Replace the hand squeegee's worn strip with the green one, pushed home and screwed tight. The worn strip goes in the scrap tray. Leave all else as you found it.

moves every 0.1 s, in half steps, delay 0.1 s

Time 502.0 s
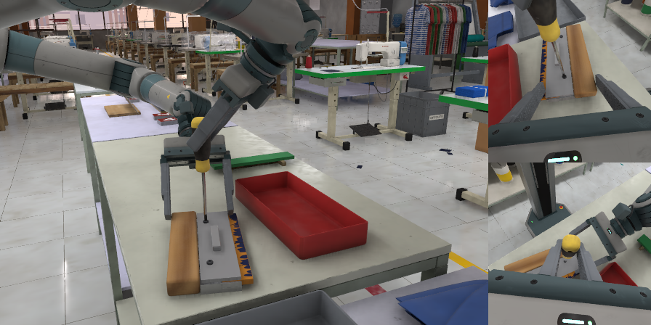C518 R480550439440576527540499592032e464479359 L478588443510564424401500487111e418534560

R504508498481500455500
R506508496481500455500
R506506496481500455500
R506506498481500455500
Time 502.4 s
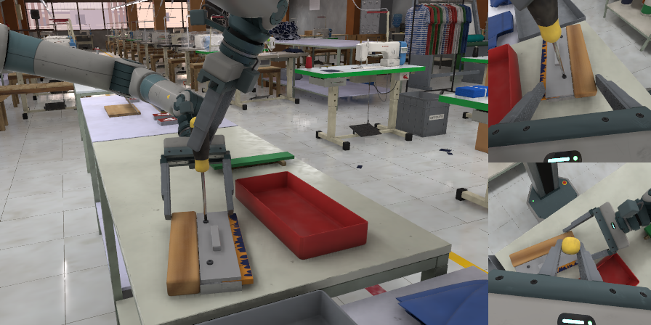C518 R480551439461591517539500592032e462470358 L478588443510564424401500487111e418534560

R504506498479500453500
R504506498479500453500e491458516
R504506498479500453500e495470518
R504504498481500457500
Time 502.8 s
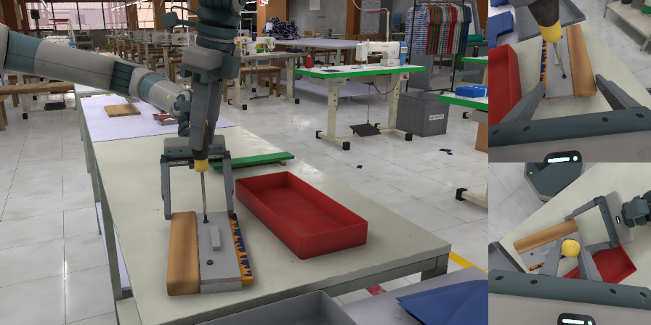C518 R481551439481598508539500592032e459462359 L478588443510564424401500487111e418534560

R504504498487500466500
hold
hold
hold
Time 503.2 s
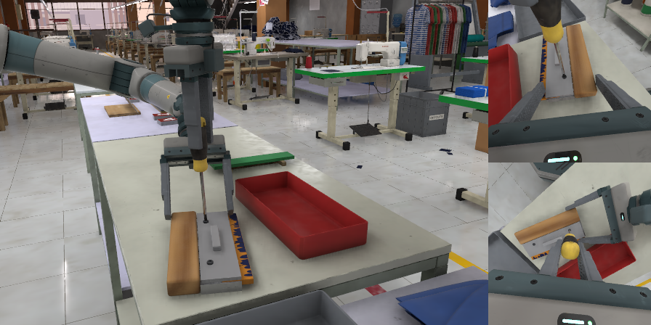C518 R481551439502600500539500592032e458458361 L478588443510564424401500487111e418534560

hold
R504506502498456502500e524562489
R506506504500410506500e537618477
R506506502500372506500e537630475
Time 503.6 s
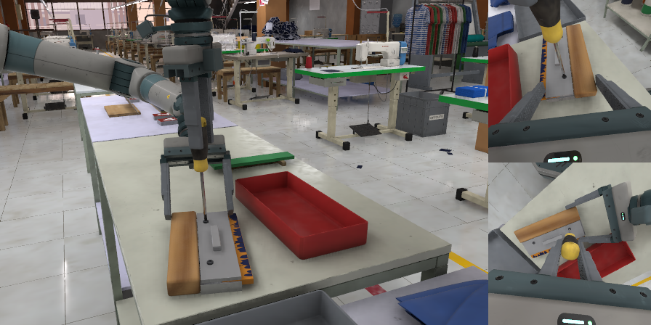C518 R482551439503600499535500594031e458460360 L478588443510564424401500487111e418534560

R504506502502358506500
R498506502502352502500
R496504502500350500500
R494504502500348498500
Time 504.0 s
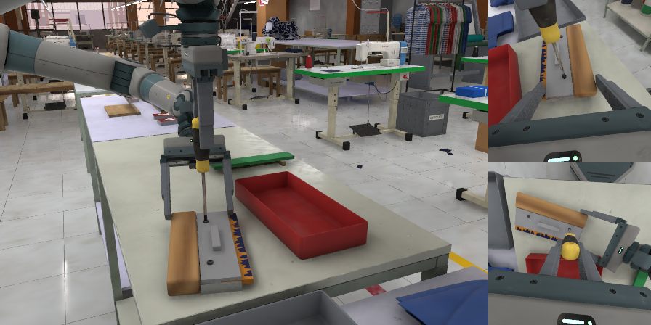C518 R483551439500600500462500593031e463476357 L478588443510564424401500487111e418534561

R494504502500348498500e506522502
R494504500498348498500
R494504500498348498500
R494504498498348498500e504516500
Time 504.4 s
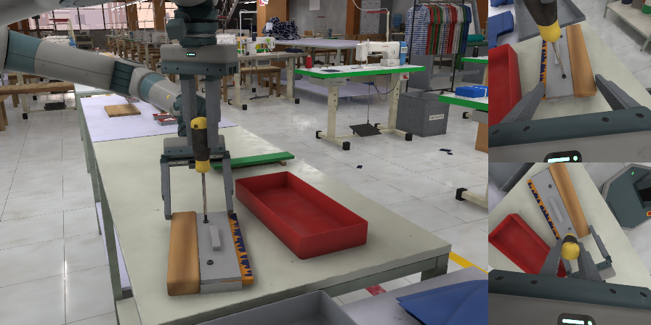C518 R482551440500600501406499533031e464480356 L478588443510564424401500487110e418534560

R496504496498348498500
R496504496500348498500
R498504496500348498500e504520500
R498504496500348498500
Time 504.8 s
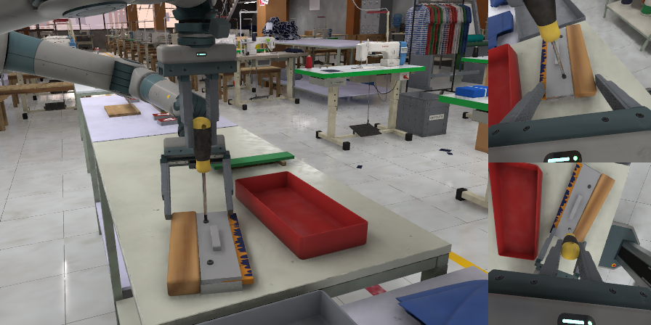C518 R481551439499600500413499451031e464482356 L478588443510564424401500487110e418534560

R498504496500348496500e502514498
R500504496500348496500
R500504496500348496500
R502504496500346496500e502516498
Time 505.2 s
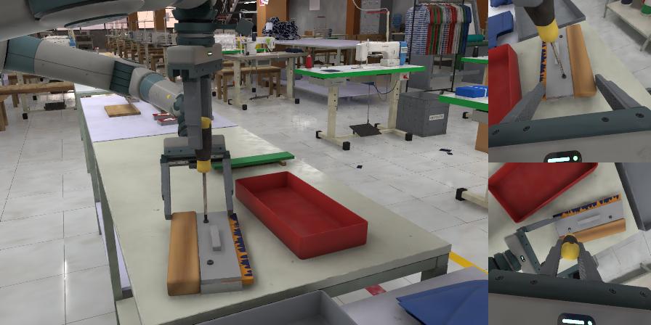C518 R481551439499600500479500402031e464484355 L478588443510564424401500487110e418534560

R502504496500354498500
R502496498500398498500
R500488500500458498500
R498484502500532496500
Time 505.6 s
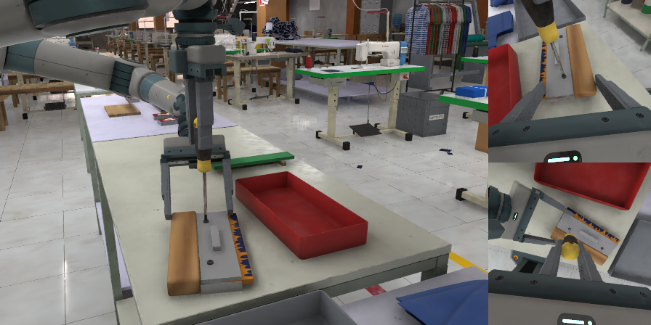C518 R481551438499600500555500416031e464486355 L478588443510564424401500487110e418534560

R498486504500590496500e498482502
R496490506500626498500e500482508
R496496506500640500500e500484506
R496496506500646500500
